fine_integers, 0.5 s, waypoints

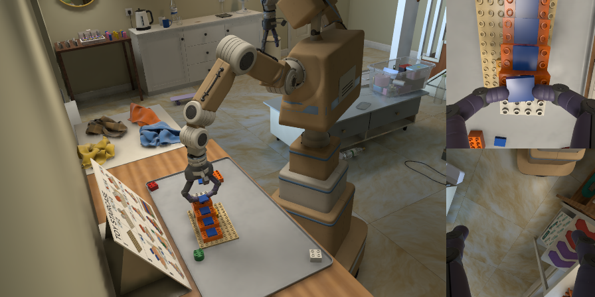R 349 -213 352, 0 0 -100, 0 100 0, 126, tips 0 -74 146, 0 74 147. L 112 678 93, 0 0 -100, 53 85 0, 25, tips 0 21 130, 0 -21 130. Base. Camera -530 1361 814, 54 -68 -50, -81 -58 -8
34879,-21330,35180,-7,-31401,-8,12610,0,-7441,14611,0,7366,14673,11194,67785,9350,-8586,-30176,-4,2523,0,2108,13019,0,-2075,12987,0,0,0

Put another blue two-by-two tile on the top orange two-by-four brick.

34887,-21308,35180,-5,-31400,13,12610,0,-7436,14613,0,7360,14675,11590,68087,9310,-9934,-29751,17,1029,0,461,12047,0,321,11609,21,-7,-2
